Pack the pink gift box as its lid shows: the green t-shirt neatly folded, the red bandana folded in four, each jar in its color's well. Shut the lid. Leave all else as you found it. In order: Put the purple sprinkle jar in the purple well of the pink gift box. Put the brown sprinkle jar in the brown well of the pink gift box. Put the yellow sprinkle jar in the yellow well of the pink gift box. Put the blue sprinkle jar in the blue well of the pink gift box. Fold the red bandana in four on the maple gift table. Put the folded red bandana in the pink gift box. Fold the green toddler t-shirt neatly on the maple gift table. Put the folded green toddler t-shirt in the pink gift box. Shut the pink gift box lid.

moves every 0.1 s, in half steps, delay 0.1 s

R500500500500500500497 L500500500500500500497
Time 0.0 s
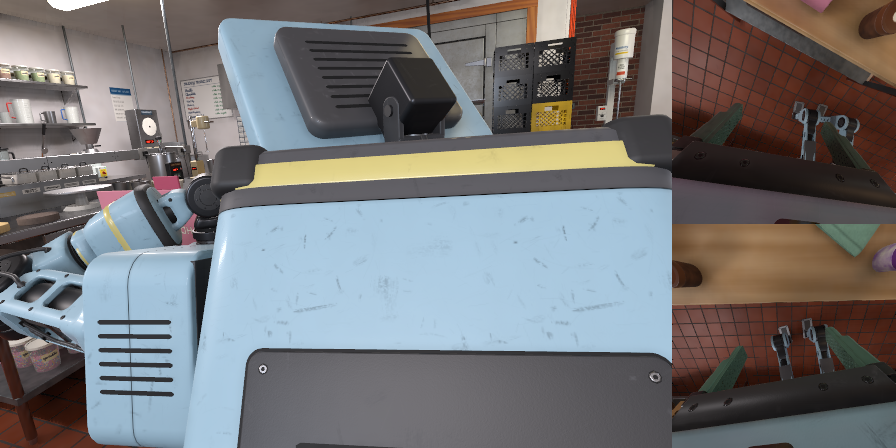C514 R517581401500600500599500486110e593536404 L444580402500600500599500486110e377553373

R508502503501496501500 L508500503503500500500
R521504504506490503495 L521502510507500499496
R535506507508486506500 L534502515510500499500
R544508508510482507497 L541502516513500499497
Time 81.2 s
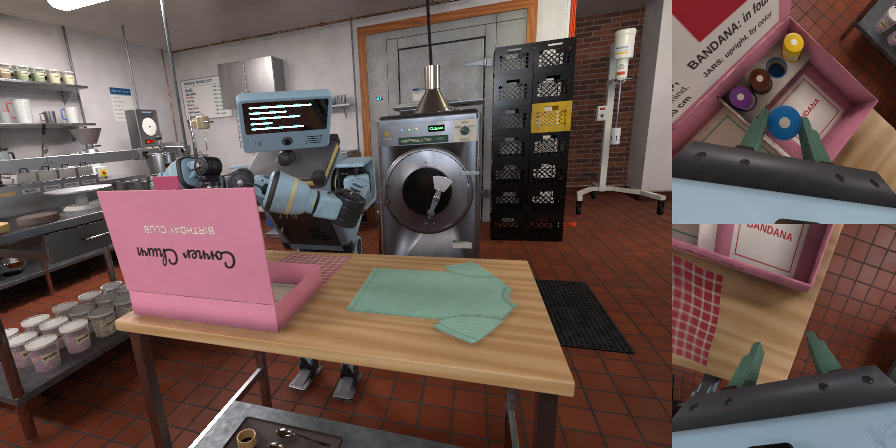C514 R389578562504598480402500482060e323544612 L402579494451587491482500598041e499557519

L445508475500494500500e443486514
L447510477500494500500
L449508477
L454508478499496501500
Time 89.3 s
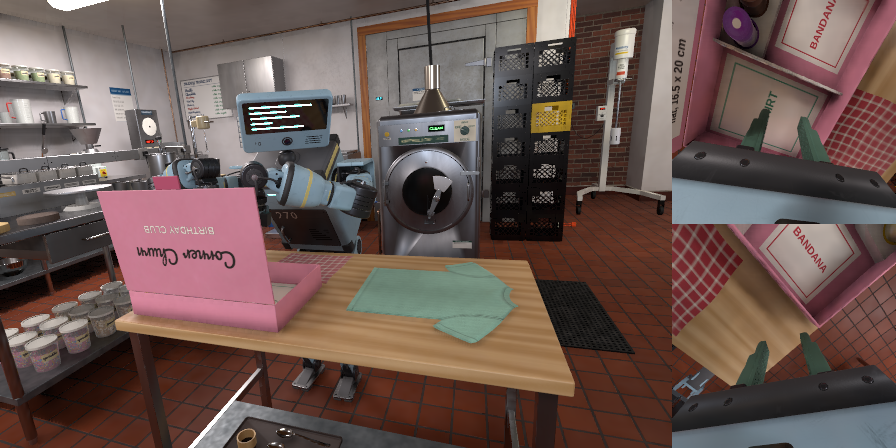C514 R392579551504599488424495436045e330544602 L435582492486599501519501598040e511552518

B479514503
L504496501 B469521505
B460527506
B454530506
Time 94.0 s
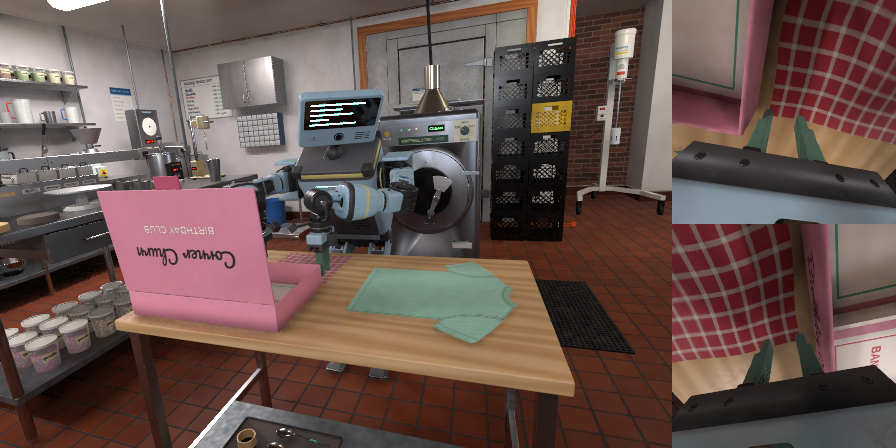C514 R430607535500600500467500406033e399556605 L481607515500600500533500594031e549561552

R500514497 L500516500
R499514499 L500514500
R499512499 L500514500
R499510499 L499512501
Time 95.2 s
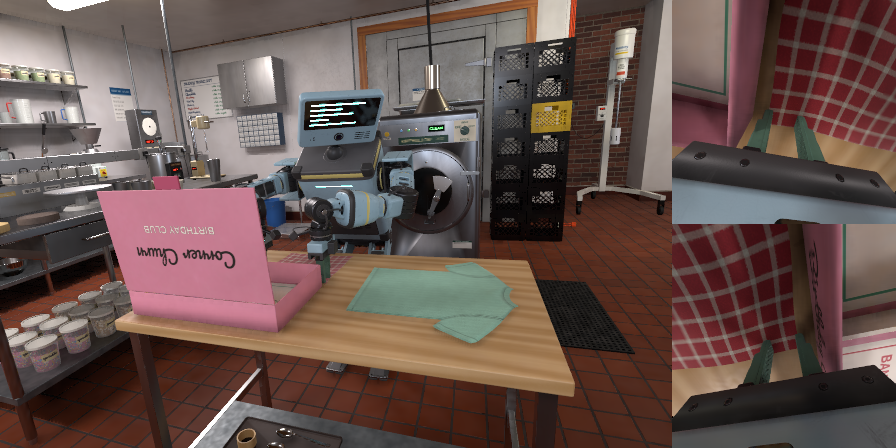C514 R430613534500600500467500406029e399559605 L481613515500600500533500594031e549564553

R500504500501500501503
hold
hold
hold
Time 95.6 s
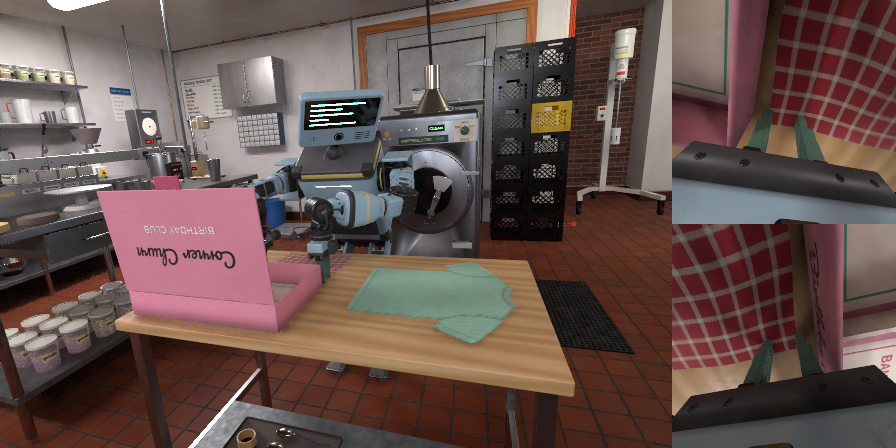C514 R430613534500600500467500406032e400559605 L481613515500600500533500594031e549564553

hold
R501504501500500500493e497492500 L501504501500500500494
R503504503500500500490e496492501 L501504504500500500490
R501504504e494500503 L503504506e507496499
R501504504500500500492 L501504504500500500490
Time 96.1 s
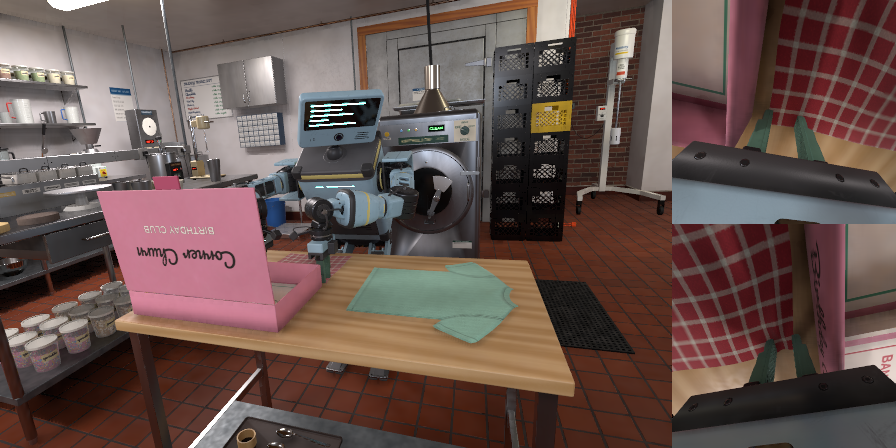C514 R431613535500600500467500406022e399558605 L481613516500600500533500594031e550563552

R500504506 L501504504
R500504506500500500496 L501504504500500500490
R501504504 L503504506
R501504504501500499497 L501504504501500499495
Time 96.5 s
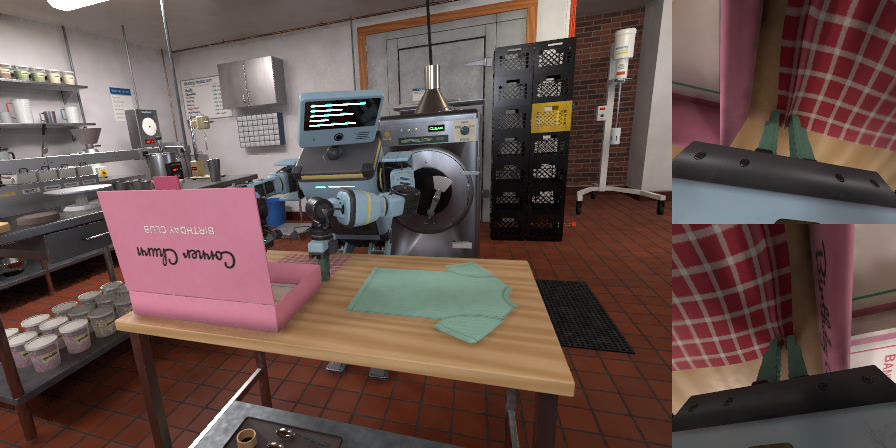C514 R431613536500600500467499406010e398558606 L481613517500600499533501594011e551563552

R501504504 L501504504
R500504506500500500495 L501504504500500500495
R500504506 L503504506
R501504504
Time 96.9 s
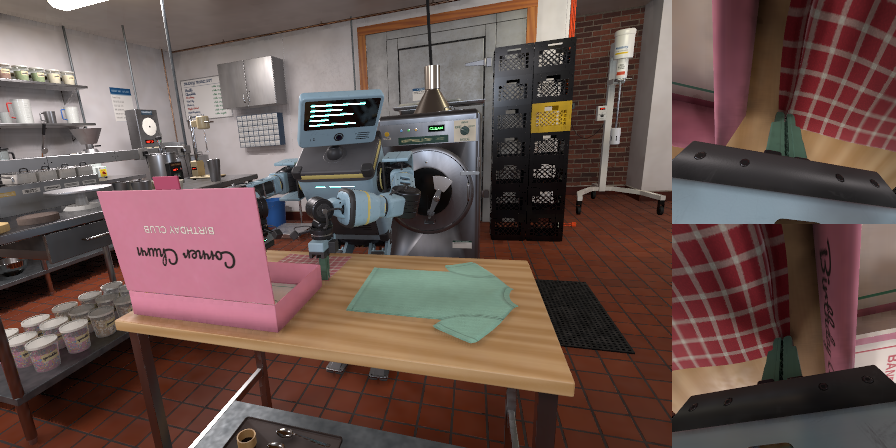C514 R431613536500600500467500406002e397558606 L482613518500600500533500594002e551564552

L503504503
L501504501
hold
hold
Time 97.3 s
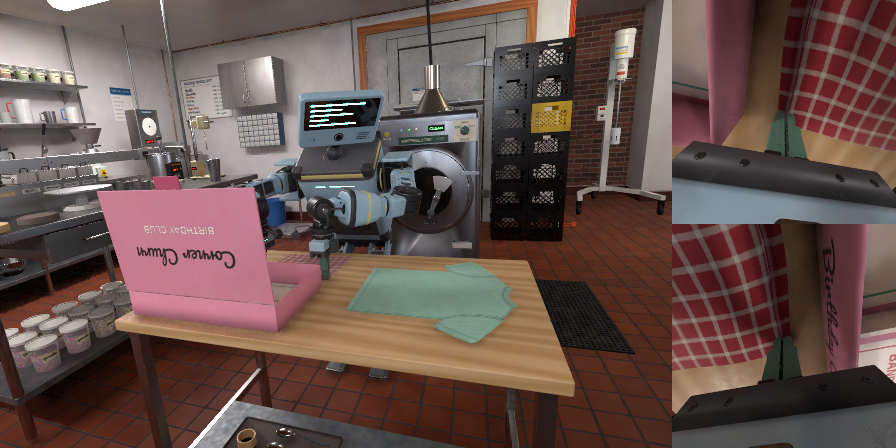C514 R431613537500600500467500406002e397558606 L482613518500600500533500594002e552564552

hold
R500494506499500501500 L501494504499500501500
R503482509494500503500 L503484509496500501500
R503470511491500503500 L506472511491500503500
R506466514491500503500 L507466513490500504500
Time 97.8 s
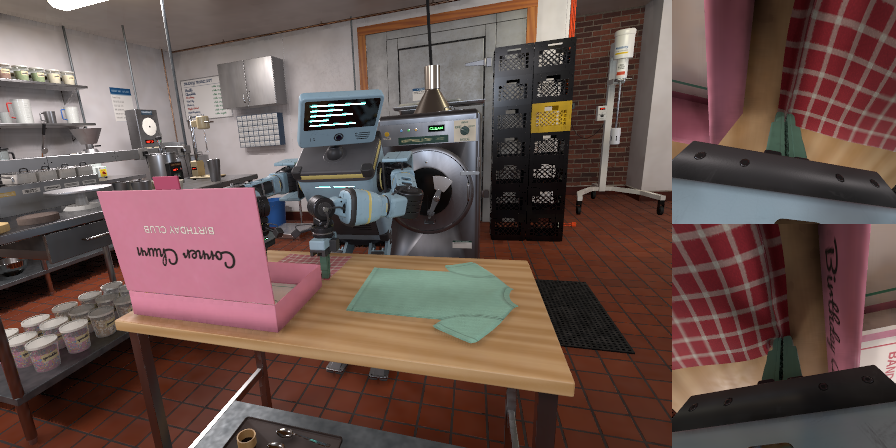C514 R432609538499600496467496406002e394557608 L483610520499600496533504594002e555563552

R506468514493500504500 L506466514490500504500
R506470514491500506500 L506468514491500503500
R505472517490500504500 L507470516491500503500
R508474520491500503500 L507474518491500503500
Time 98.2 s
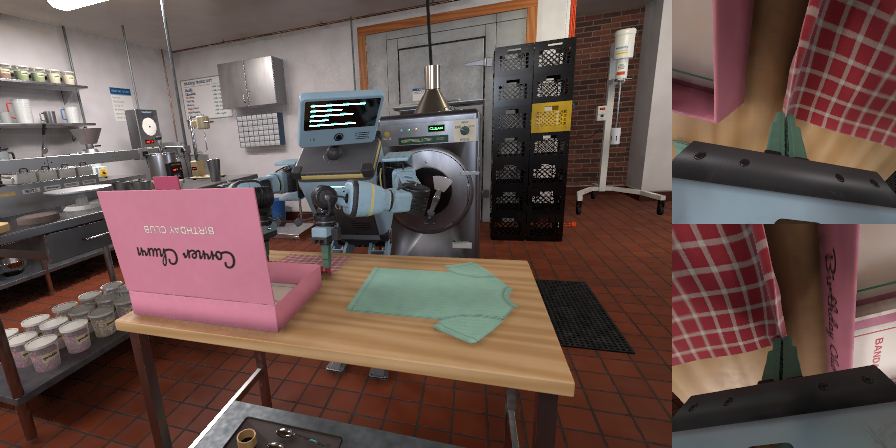C514 R433603541496599490467489406002e391554611 L484603523496599490533511594002e560561551

R510476521491500503500 L508476523491500503500
R508476523493500504500 L508478523493500504500
R510480524493500504500 L510480524493500504500
R511484526491500503500 L511484526491500503500
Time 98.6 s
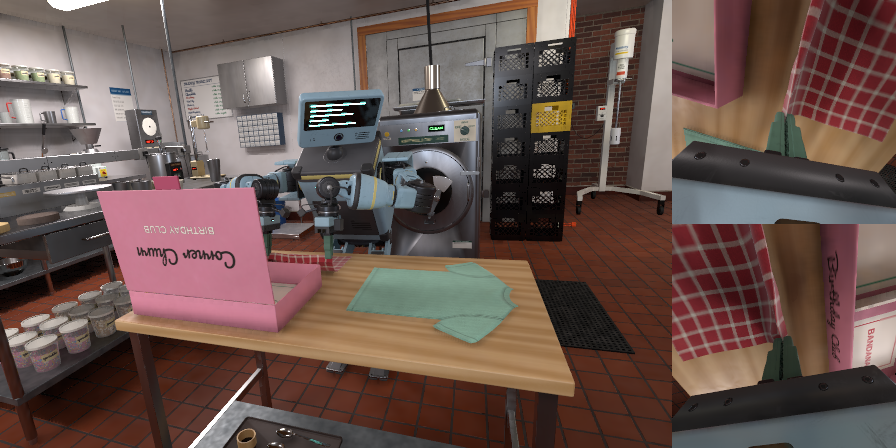C514 R435598546493598484468482407002e388551613 L485598527493598484532518593002e564560551

R511488528491500503500e486488514 L511488526491500503500
R510490530491500503500 L511490528491500503500
R511490531491500503500 L512492530491500503500
R512492530493500504500 L512494530491500503500
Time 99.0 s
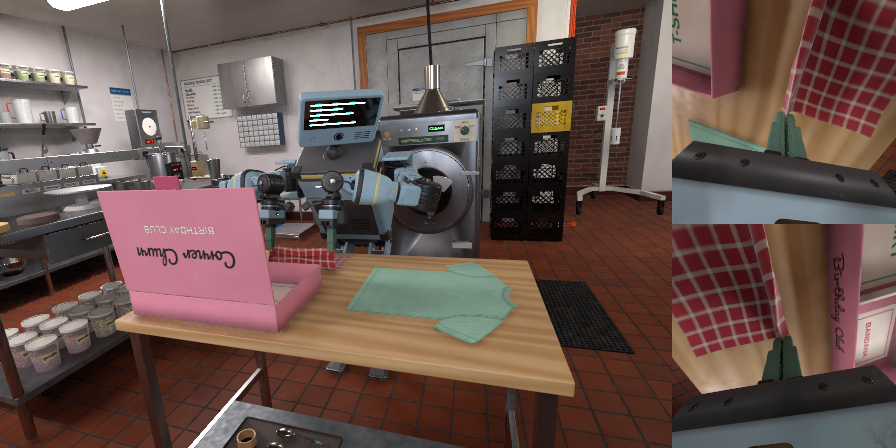C514 R437595552491597477468475409002e384550616 L488595533491597477532525592002e569559552

R511494526493500504500 L511494526493500501500
R508496520494500503500 L508494520494500503500
R503498511 L504496513
L501500504
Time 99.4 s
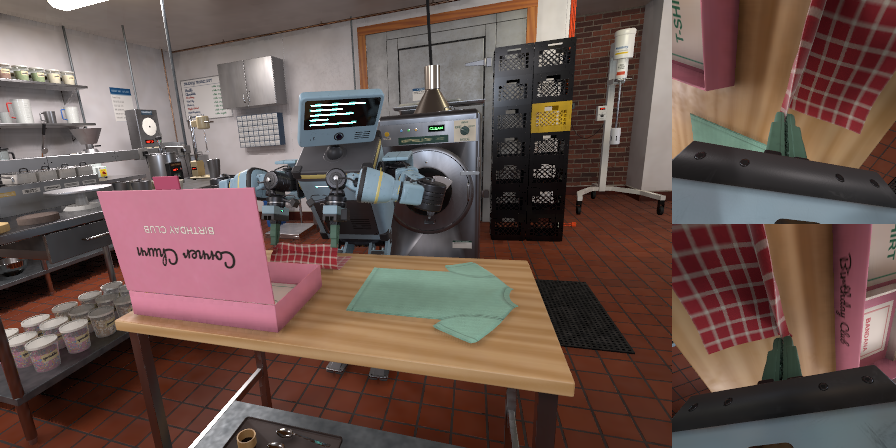C514 R439594557489595472469470410002e383549618 L490594538489595472531530590002e572559552

R500500500
hold
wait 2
R501500501 L501500501
R503502509496500501500 L503500509497500500500e507494499
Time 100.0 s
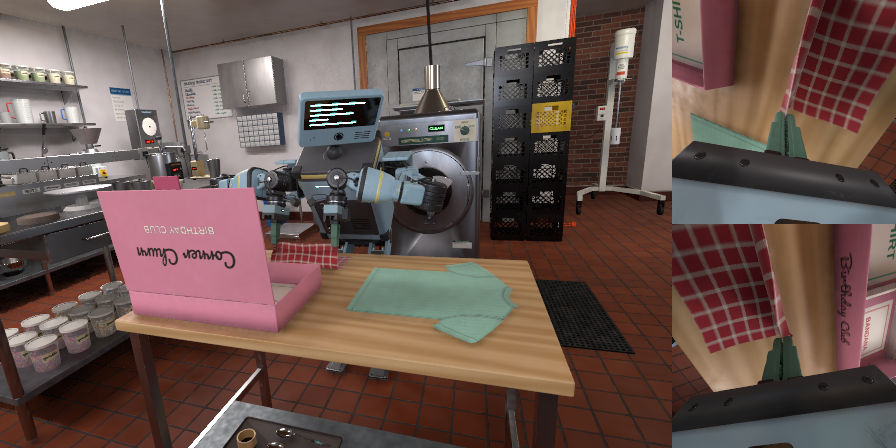C514 R439594557489595472469470410002e383549618 L490594539489595472531530590002e572559552

R507504518494500503500 L507502518493500501500
R508504526493500504500 L510504527491500503500
R511504528491500503500e496494507 L512504530491500503500
R511506528491500503500 L514508531491500503500
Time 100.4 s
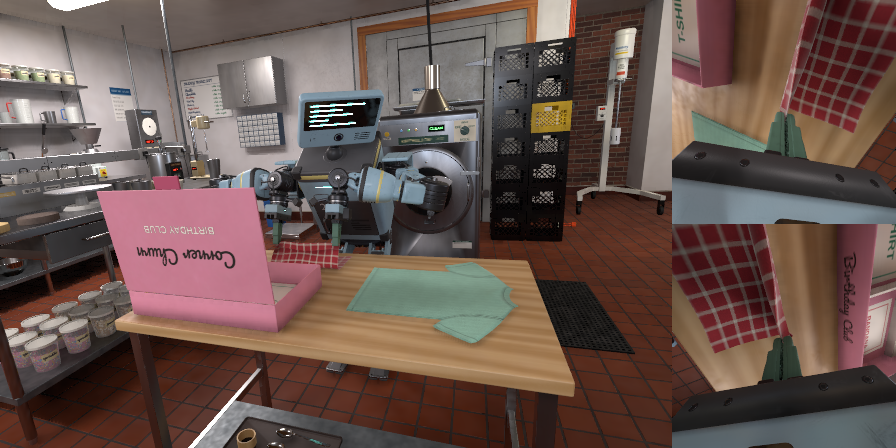C514 R441595561487594468470465411002e382550619 L492595543487594468531535588002e575559552

R511508528490500504500 L511508531491500503500
R510512527493500504500 L511512528491500503500
R508514526491500503500 L510514524491500503500
R510518524491500503500 L510518524491500503500
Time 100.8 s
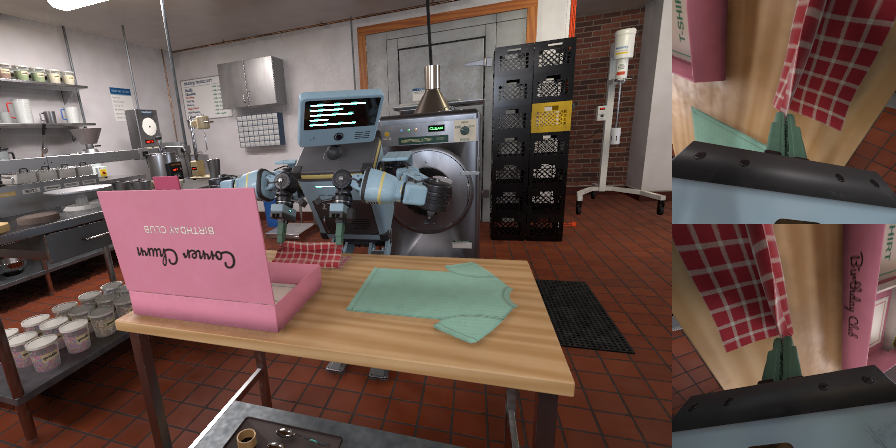C514 R443596567485591461470459414002e381551620 L494597549485591461530541586002e577561553

R508520523493500504500 L508520523491500503500
R508522520493500504500 L508522520491500503500
R507524518491500503500 L507524518491500503500
R505526517490500504500 L505526517490500504500
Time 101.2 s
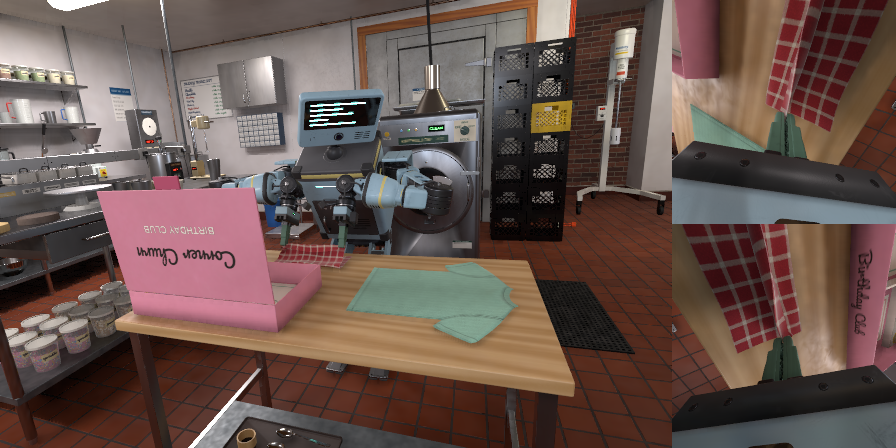C514 R445601572483588456471453417002e381554620 L496601554483588456529547583002e578564554

R507528516490502504500 L507528516490500504500
R506530514490500504500 L507528513490500504500
R506528511490500504500 L506528511491500503500
R504524510493500504500 L504524510493500501500
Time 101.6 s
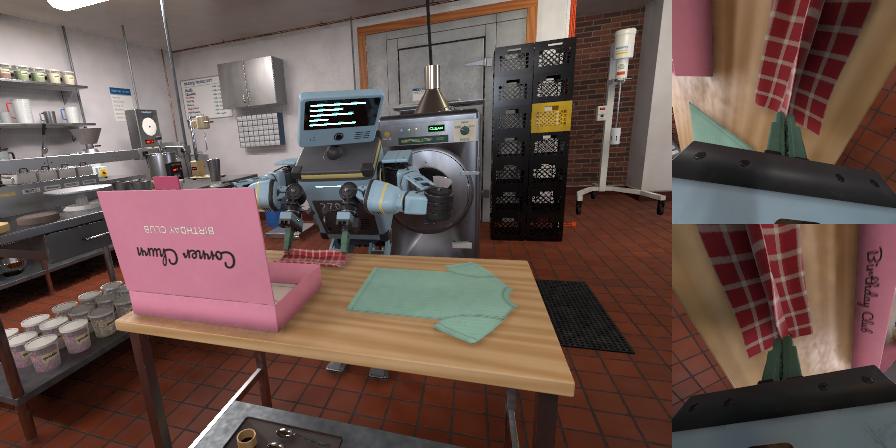C514 R446607575480584449473446421002e382558619 L497607558480584450527554579002e579569555

R503520509494500503500 L503520509493500501500
L501512504
hold
R500500500
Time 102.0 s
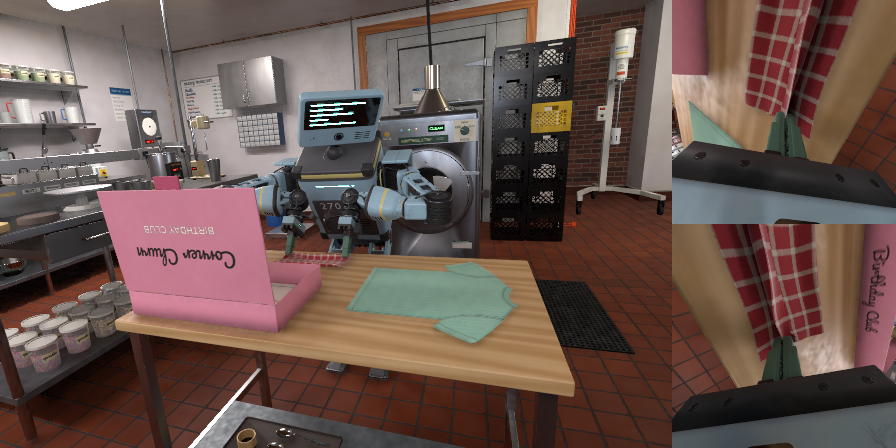C514 R447610577479582446473442423002e382560619 L498610559479582447527557577002e579571555

hold
R500500500500500500510 L500500500500500500510
R499498496500500500507 L500498497500500500507
R497496494500500500507e497490500 L499496493500500500514
R497496491 L497494491
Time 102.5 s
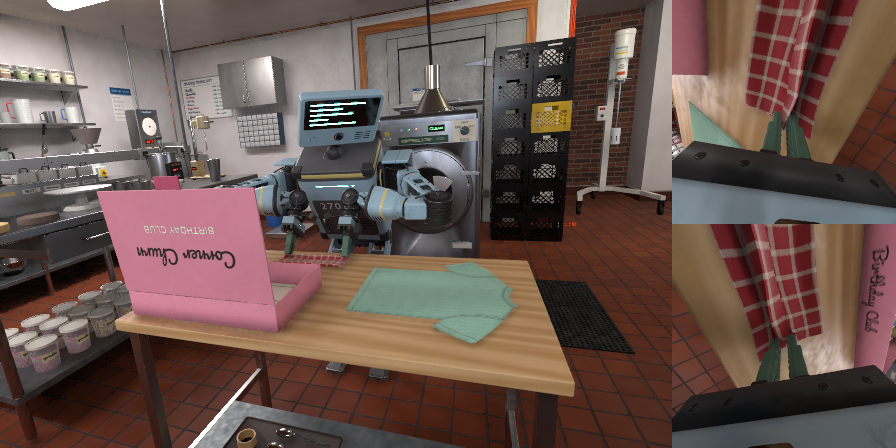C514 R447610576479582446473442423012e382559619 L498610559479582447527557577010e579571555

R497494491500500500512 L497494491500500500508
R497494491 L497494491
R497496494 L497496494
hold
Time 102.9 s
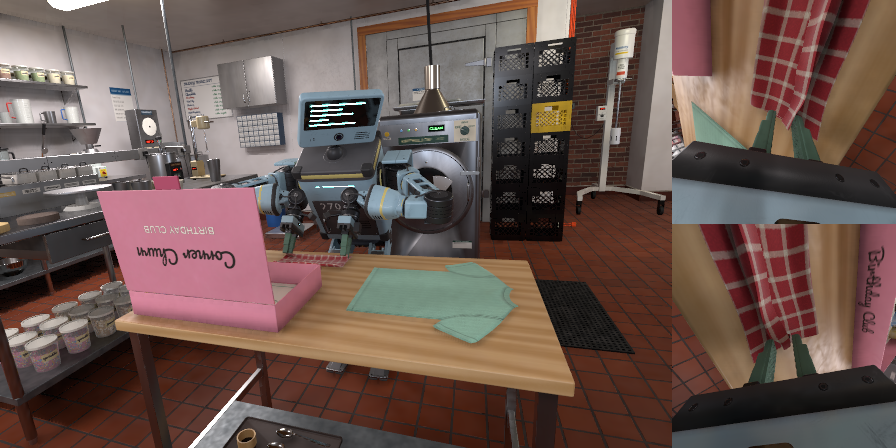C514 R446609575479582446473443423024e382558619 L497609557479582446527557577023e579570555

R499498499
hold
hold
hold
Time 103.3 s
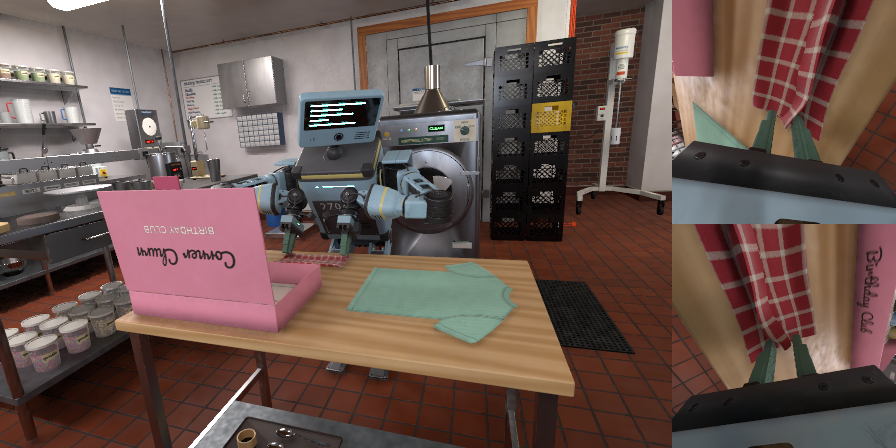C514 R446609574479582446473442423024e382558619 L497609557479582446527557577023e579570555

R503502503509500497507 L501500501509500497507e501490499
R503502506518500493513 L501502504518500493513
R503502506524500490500 L501502504524500490500
R501504507528500489507 L501504507528500489507
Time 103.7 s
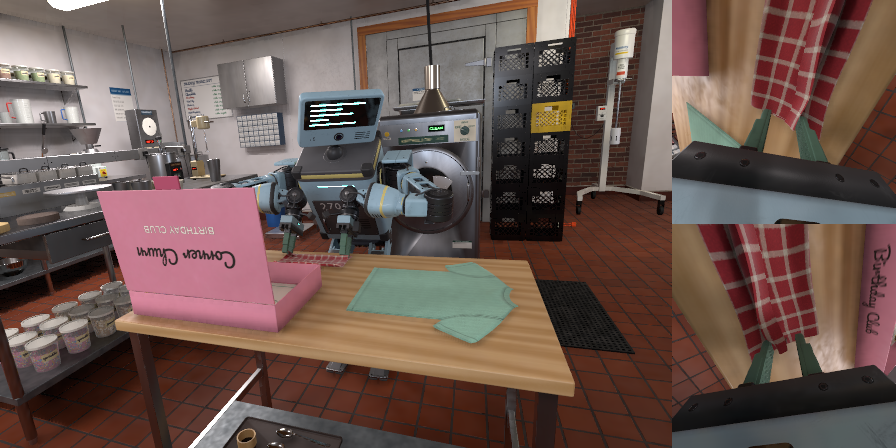C514 R446609575482587454472450418037e381557620 L497609557482587454529550582036e579568554

R503502509530500488500 L503504509531500489500
R503504509531500486506 L503504509533500488506
R504502507530500488500 L503502509531500489500
R503502506527500488507 L501500507527500490507
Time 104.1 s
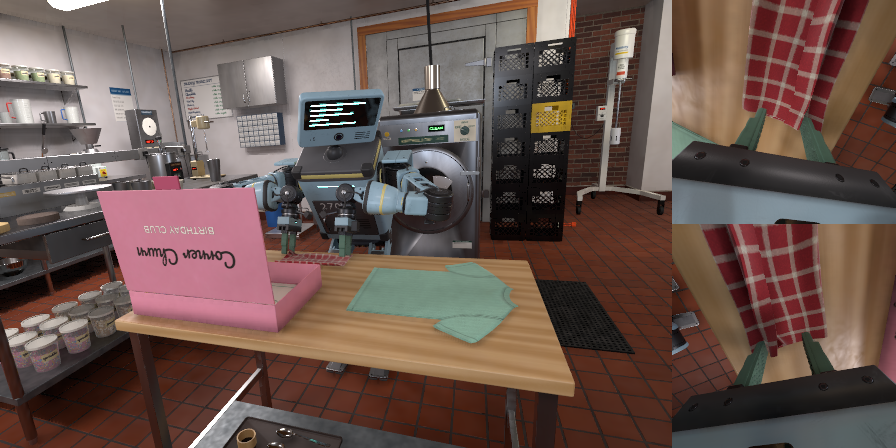C514 R447610577490596475468473409049e381557620 L498610559490596475532527591049e578568554

R503502506523500489500 L503500506523500492500
R501500504517500492500 L501502504516500493500
L500502503510500496500
R500500500503500500500
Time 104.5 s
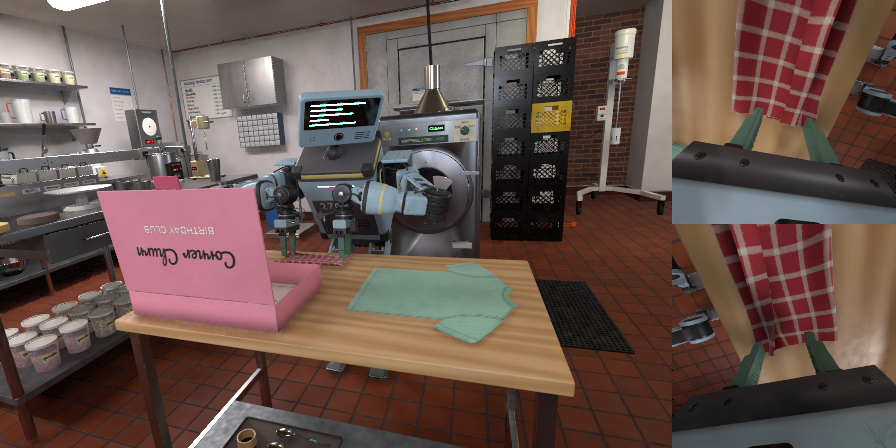C514 R447610578497599490467489406056e381558620 L498610560496599490533511594056e576568554

hold
hold
R504502504501500499500
R508502509500500497500e500496500
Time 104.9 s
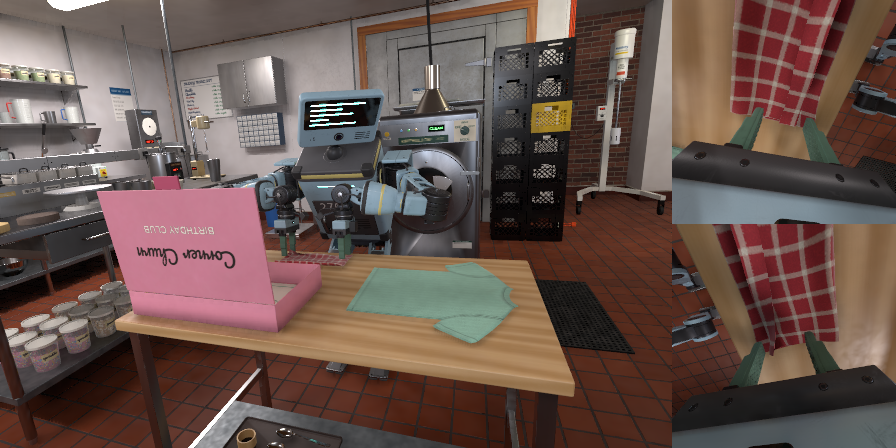C514 R447610578497599490467490406056e381558620 L498610560496599491533510594056e576568554

R514502511500500494500
R515502513
R515502513501500496500
R517502511500498494500
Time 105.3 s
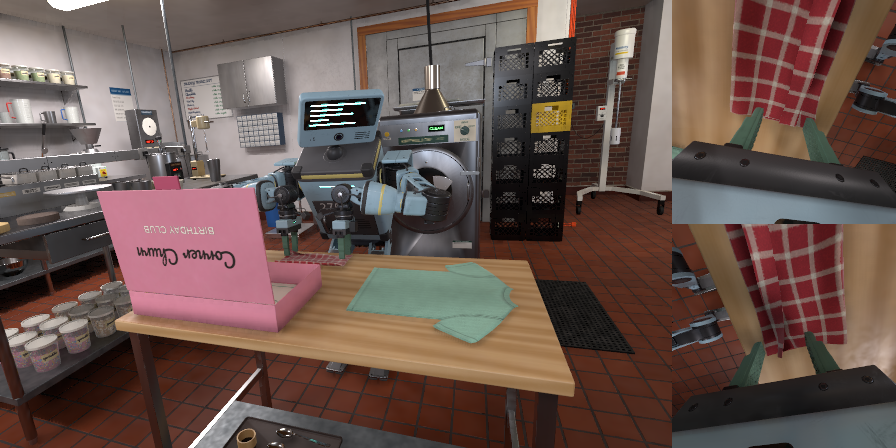C514 R450610580500600491467491406056e381558620 L498610560496599490533510594056e576568554

R518502510501500493500
R518502507500500494500
R523502503500500494500
R527500499500500494500
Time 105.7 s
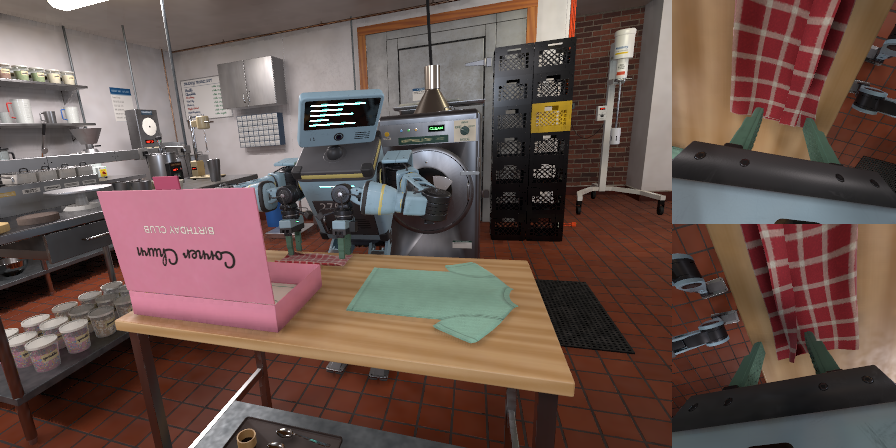C514 R454611582504600491467493406056e382560619 L498610560496599490533510594056e576568554

R531500498499500493500
R534502495499500493500
R537502495499498493500
R538502493499498493500
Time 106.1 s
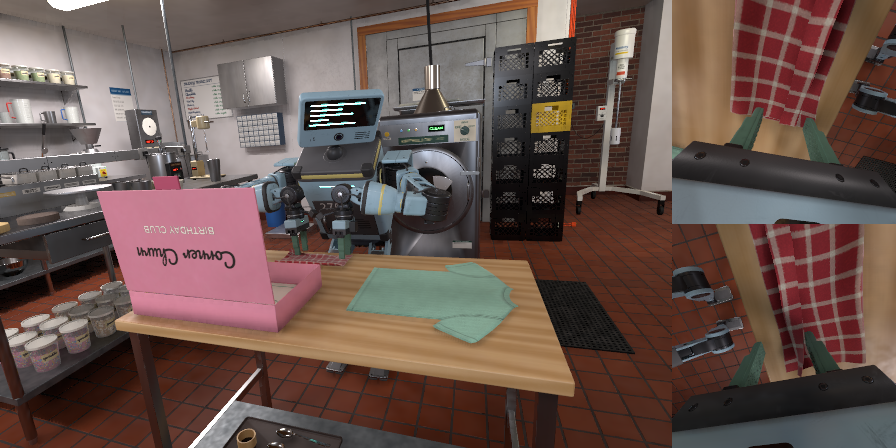C514 R461611582509599491466494406056e385562616 L498610560496599490533510594056e576568554

R535500493499500493500
R531500492
R526500495499500496500
R520502497499500496500
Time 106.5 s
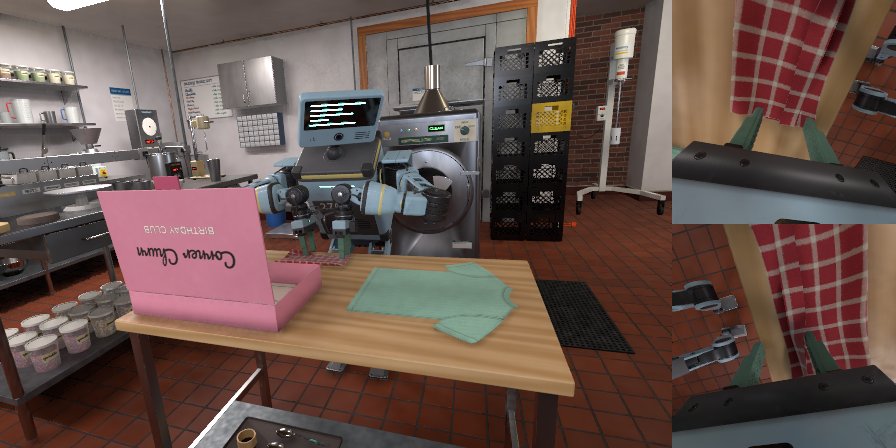C514 R469611580513599490467495406056e389563613 L498610560496599490533510594056e576568554

R511500497
hold
hold
hold
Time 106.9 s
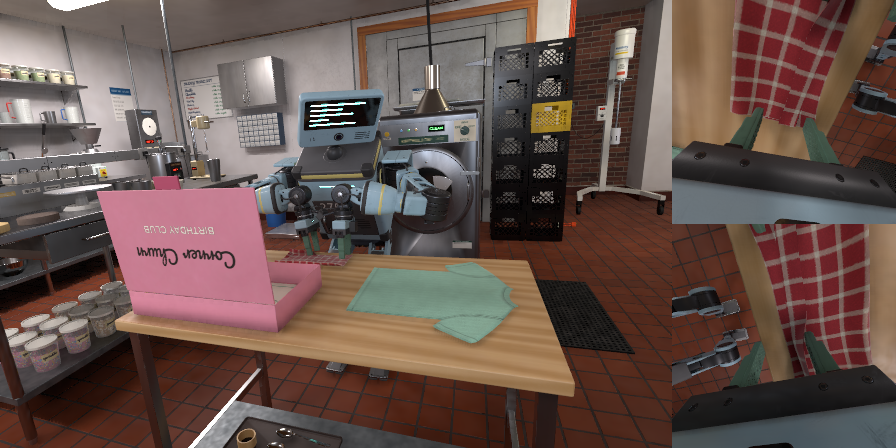C514 R471611580515598489466495406056e390564612 L498610560496599490533510594056e576568554

hold
R503500500 L501490499501504501500
R506500500e504492496 L503478497503508503500
R508500500 L504470496506512503500
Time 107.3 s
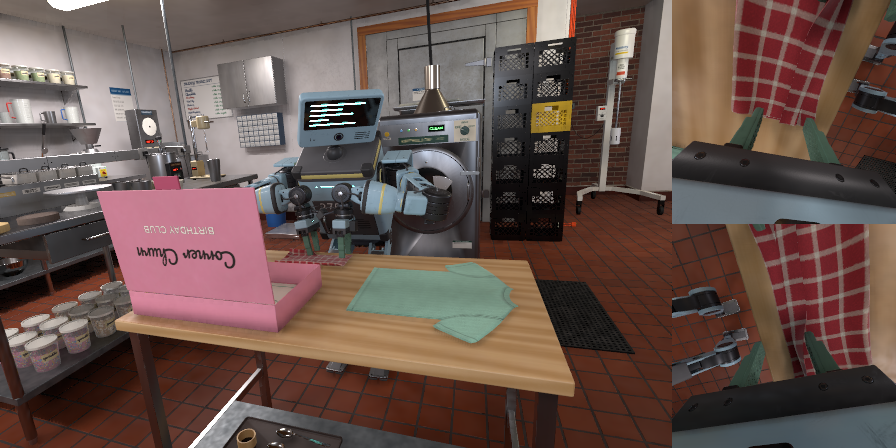C514 R471611580515598489466495406056e390563612 L498608560495600492536510593056e577567554

R511500500 L504468493506514503500
R511502500 L504468493507516504500
R513500499 L506472492507518504500
R516500499 L503476486506520503500
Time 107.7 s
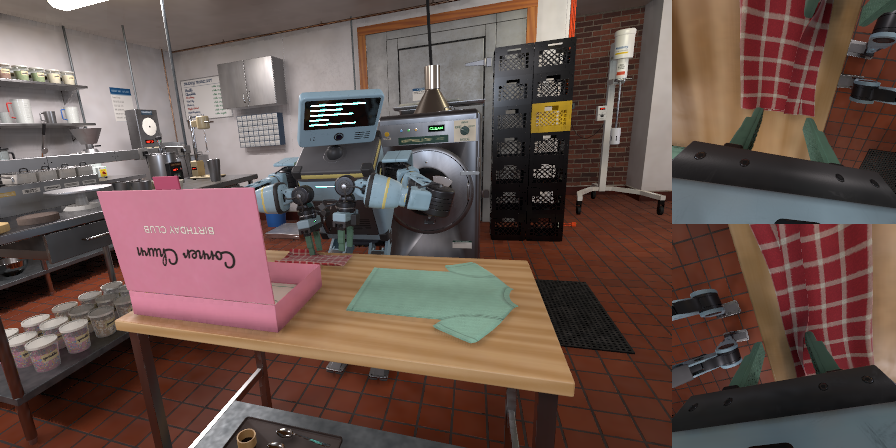C514 R474611580515598489466495406056e392563610 L499601558492600497547506588056e579564554

R517500497 L502480479504520501500e507484499
R521500496501502499500 L500482469504522501500
R524500496 L499484462507526501500
R526500495500502497500 L498486458507528501500
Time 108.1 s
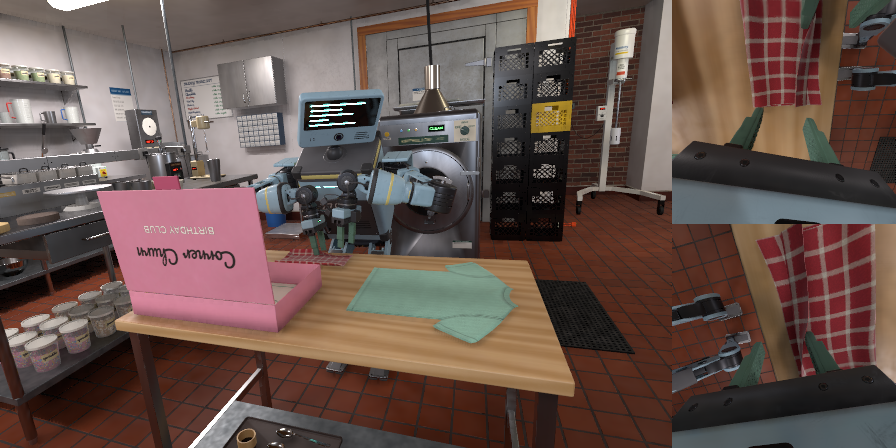C514 R478611579515598490465496406056e396563608 L500597552491600503561504579056e580561553

R528500495500502497500 L496486453506530503500
R530500493501502496500 L496486450504530504500
R530500493501502496500 L495488449504530504500
R530500493500502497500 L495492452506530503500
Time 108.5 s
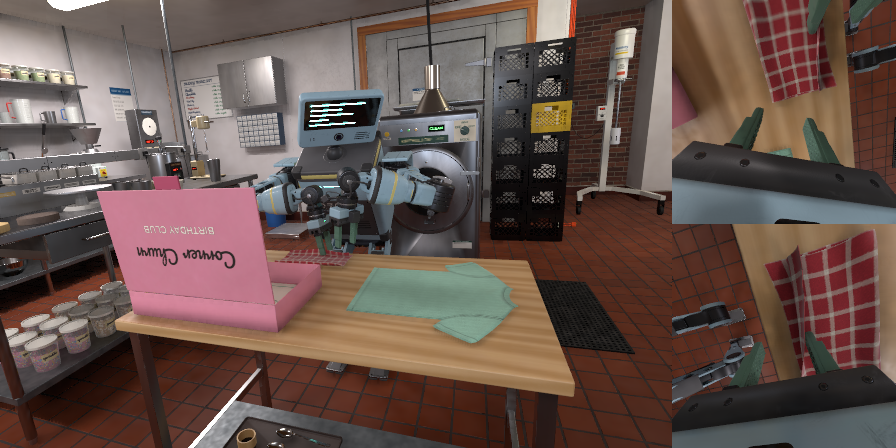C514 R484611578517598490464497407056e401564605 L499594541489599509577502564056e577560553

R528500495 L493492459504530501500
R527500493500500497500 L495494466503530503500
R527500493 L495496474501528504500
R531500492499500499500 L496498482500528503500
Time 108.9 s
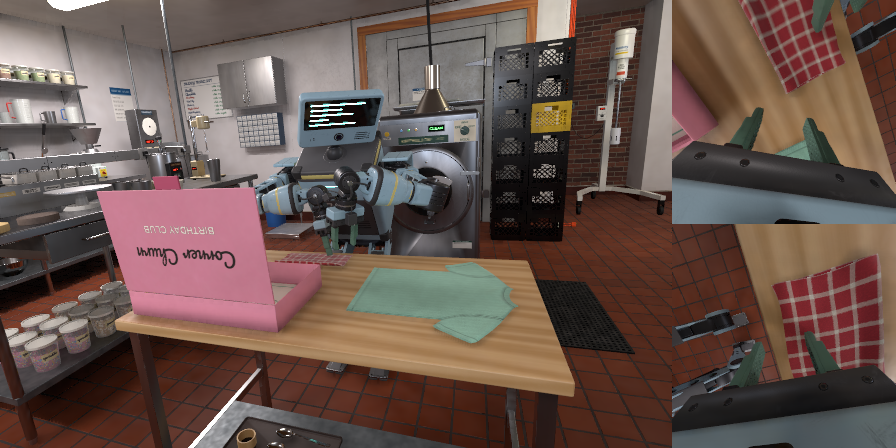C514 R490611576519598490464498407056e406565602 L497593534490598515589502545056e573559552

R533500493499500499500 L494500489500528500500e487492498
R531500492 L493500493500530500500e486480497
R530500490500500497500 L492500494500530500500e486474497
R531500492 L492500494500530500500e483482497
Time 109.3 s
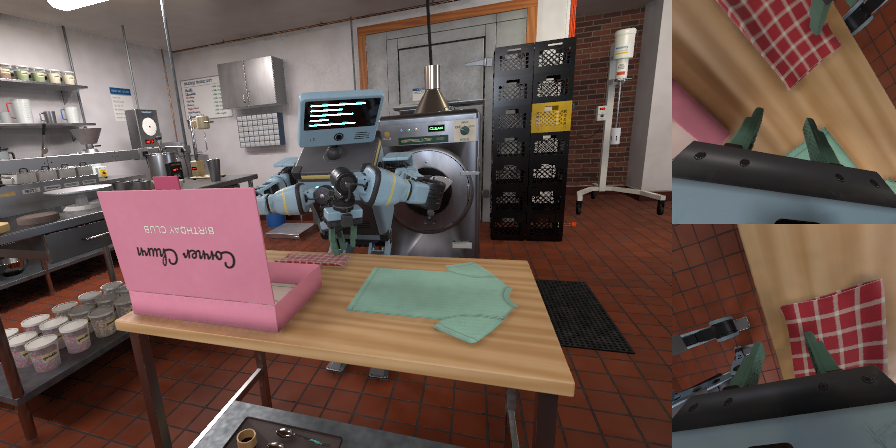C514 R497611574520597490464498407056e412565600 L496593532494598517597502524056e570556551

R530500493499500499500 L492500494501528499500e482490498
R526498492 L493500496501526499500
R521498493499500499500 L493500499500524500500e484488498
R517500495 L493500499500518500500
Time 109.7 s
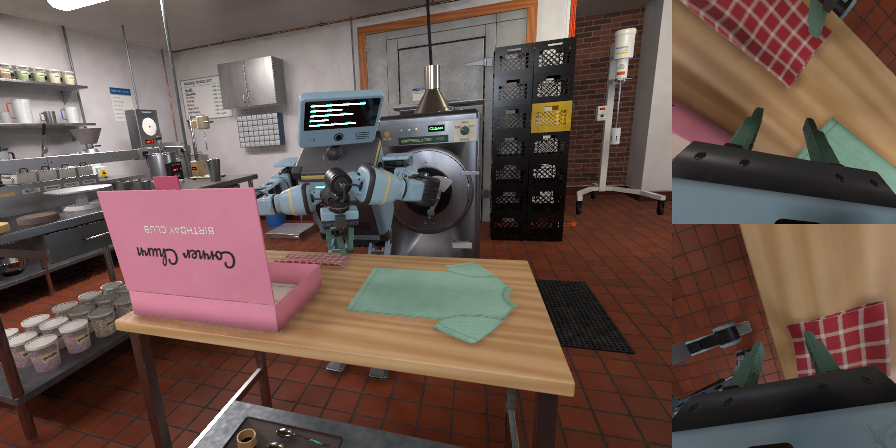C514 R503611573521597489463497407056e417565598 L494593531498598519600502504056e566554551

R514500497499500499500 L496498499500514500500e490482498
R508500500 L499500499
R503500500
hold
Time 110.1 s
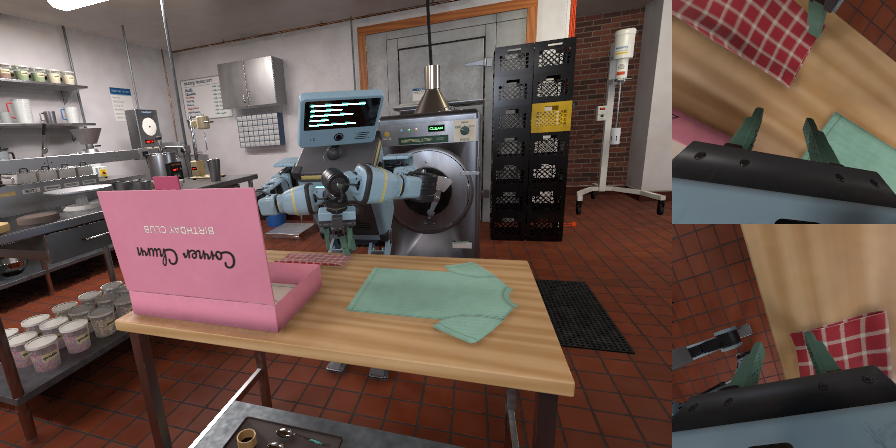C514 R505611572521597489463497407056e418565597 L494593530499598519600501498056e565551551

hold
R497490500500506500500 L496500504500502500500
R496478501501510501500e500480497 L490502507501504499500
R496470501501514501500 L486502511501506499500
R496468501501516501500 L487502513500508500497
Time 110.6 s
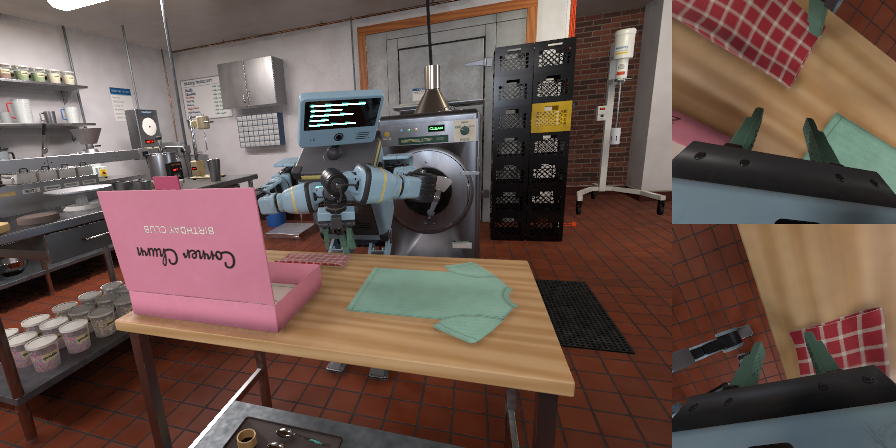C514 R504608573520597488459497409056e418562597 L492593531500598519600501496056e563552551

R494474500501516501500 L486502514500510500500
R493482501501518501500 L483502514501510499500
R491490503501520501500 L483502514501508499500
R490496501503520503497 L483502514501508499500
